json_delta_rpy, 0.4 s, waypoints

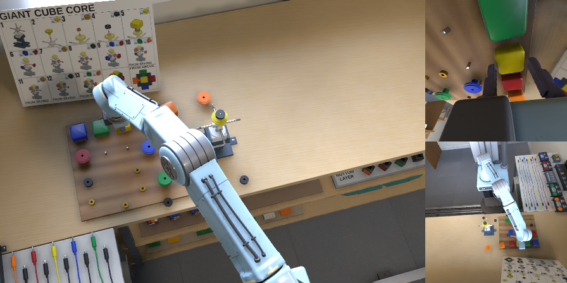R 706 246 48, 0 -1 -100, 100 -2 0, 49. Base. Camera 82 234 1336, 36 -16 -92, -28 -96 6

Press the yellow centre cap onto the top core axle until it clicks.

{"arm": {"position": {"x": 0.9, "y": 0.9, "z": -16.3}, "grip": 0.42}}
